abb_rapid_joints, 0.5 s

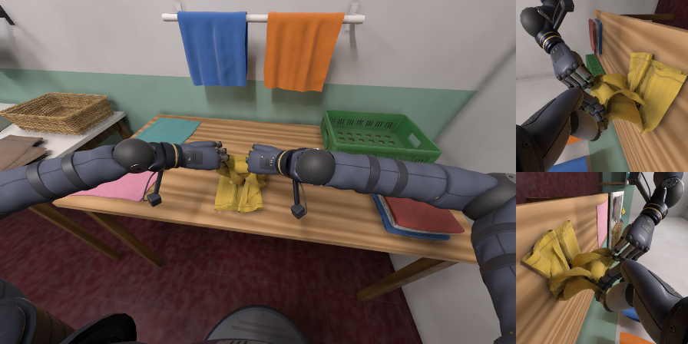R joints 84 30 -86 120 37 -49 -6, 520 55 146, 79 8 -61, -8 100 3, 1, tips 16 41 123, 21 57 125, 5 57 125, -12 52 122, -28 55 109. L joints 78 76 -80 129 69 -29 -45, 516 195 149, 81 -2 -59, 0 100 -3, 0, tips 16 -42 121, 21 -57 125, 4 -57 124, -12 -53 121, -27 -55 109. Torso joints 568. Base. Head 8 45. Camera 126 11 502, 70 10 -70, 14 -99 0
T_ROB_R: MoveAbsJ [83.7,30.4,-86.3,119.7,37.3,-49.5,-5.9], vmax, fine, tool0;
T_ROB_R: g_MoveTo 1.1;
T_ROB_R: Set_thumb [16.3,41.2,122.6];
T_ROB_R: Set_index [20.8,57.3,125.0];
T_ROB_R: Set_middle [4.5,57.3,124.9];
T_ROB_R: Set_ring [-12.3,52.4,121.7];
T_ROB_R: Set_little [-28.0,54.7,108.9];
T_ROB_L: MoveAbsJ [77.6,75.6,-79.9,129.0,69.2,-29.0,-45.0], vmax, fine, tool0;
T_ROB_L: g_MoveTo 0.0;
T_ROB_L: Set_thumb [15.9,-42.1,121.3];
T_ROB_L: Set_index [21.3,-56.7,124.6];
T_ROB_L: Set_middle [4.1,-56.6,123.9];
T_ROB_L: Set_ring [-12.2,-53.4,121.3];
T_ROB_L: Set_little [-27.2,-55.3,109.3];
Set_torso [567.8];
Set_base [0.0,0.0,0.0];
Set_head [7.9,44.9];

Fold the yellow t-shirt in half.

T_ROB_R: MoveAbsJ [83.7,30.4,-86.3,119.7,37.4,-49.5,-5.9], vmax, fine, tool0;
T_ROB_R: g_MoveTo 0.0;
T_ROB_R: Set_thumb [16.3,53.1,117.7];
T_ROB_R: Set_index [20.8,49.8,122.5];
T_ROB_R: Set_middle [3.9,54.3,123.2];
T_ROB_R: Set_ring [-12.3,52.3,121.7];
T_ROB_R: Set_little [-27.9,55.1,108.9];
T_ROB_L: MoveAbsJ [77.6,75.6,-79.9,129.0,69.3,-29.0,-45.0], vmax, fine, tool0;
T_ROB_L: Set_thumb [16.7,-49.2,118.4];
T_ROB_L: Set_index [20.7,-49.0,121.8];
T_ROB_L: Set_middle [4.2,-55.1,123.4];
T_ROB_L: Set_ring [-12.2,-53.3,121.3];
Set_base [-5.6,0.0,0.0];
